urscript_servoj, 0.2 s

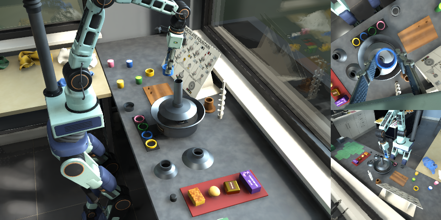R joints -3 18 -1 98 4 75 17, 452 31 1084, -18 6 -98, 30 95 0, 51. Torso joints 372. Base. Camera -76 -1336 1971, 28 74 -62, 94 -35 0
servoj([-0.0485, 0.3142, -0.0244, 1.7038, 0.0757, 1.3079, 0.3001])
rq_move(161)
set_torso([0.372])
set_base([0.000, 0.000, 0.0000])

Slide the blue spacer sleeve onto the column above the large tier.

servoj([0.0189, 0.3698, -0.0487, 1.6004, 0.0552, 1.3730, 0.1855])
rq_move(171)
set_base([0.000, 0.000, 0.0005])
